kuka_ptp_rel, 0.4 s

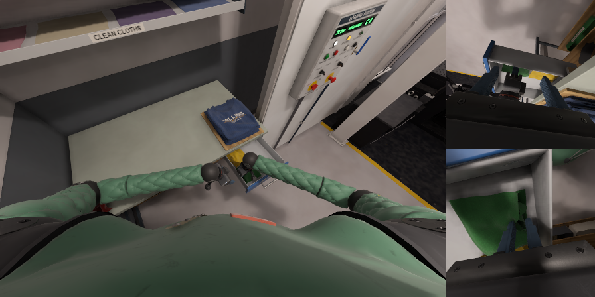R joints 20 39 -65 105 36 -75 25, 506 -139 723, 0 6 -100, -56 83 5, 20. L joints 26 38 -79 123 20 -62 24, 444 -30 856, 26 -43 -86, 85 53 0, 80. Torso joints 921. Base. Head 0 58. Camera 129 -1 1666, 52 0 -85, 0 -100 0

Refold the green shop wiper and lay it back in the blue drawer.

R: PTP_REL {A1 0.04, A2 -0.03, A3 0.08, A4 0.00, A5 0.43, A6 -0.06, A7 -0.15}
